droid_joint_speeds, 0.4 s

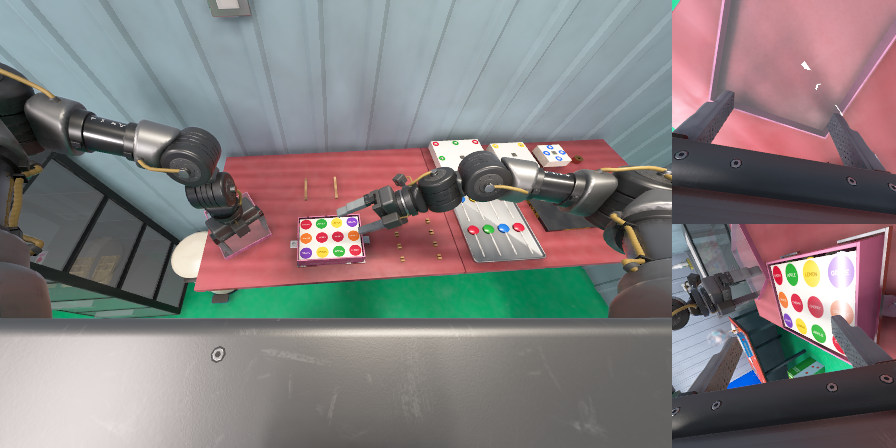R joints 67 44 -87 121 -33 3 -28, 408 -44 113, -5 85 -53, 4 -53 -85, 100. L joints 96 35 -122 124 -63 -11 36, 409 251 28, 0 0 -100, 67 -74 0, 105. Torso joints 720. Base. Head 0 60. Camera 116 -1 599, 51 0 -86, 0 -100 0

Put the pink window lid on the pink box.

[0.00, 0.00, 0.00, 0.00, 0.00, 0.00, 0.00, 0.10, -0.02, -0.05, 0.05, -0.06, -0.03, 0.03, 0.35, 0.05, 0.000, 0.000, 0.000, 0.000, 0.00, 0.00]
